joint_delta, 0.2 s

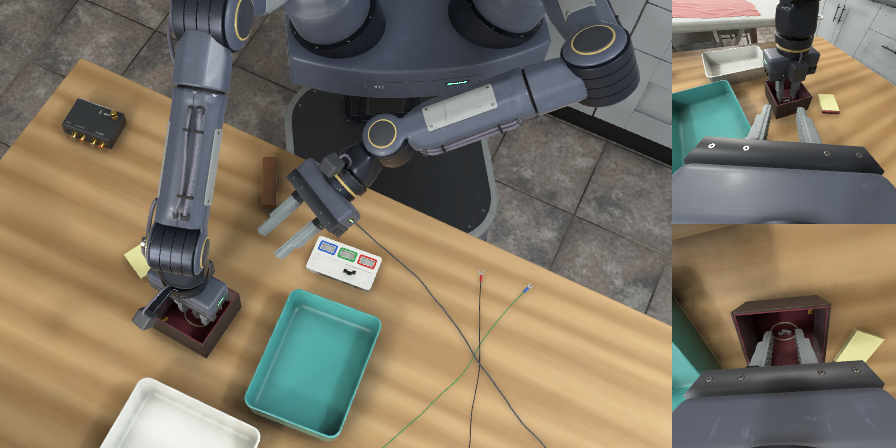R joints 15 50 -11 65 -12 59 20, 571 -408 32, 0 0 -100, -58 -82 0, 31. L joints -9 73 45 90 31 -23 89, 508 -278 131, 45 -79 -42, -87 -50 0, 36. Torso joints 446. Base. Camera 1132 -274 1402, -45 6 -89, 9 100 2

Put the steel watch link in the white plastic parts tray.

R500501500501500498500500 L500500499499500501500500
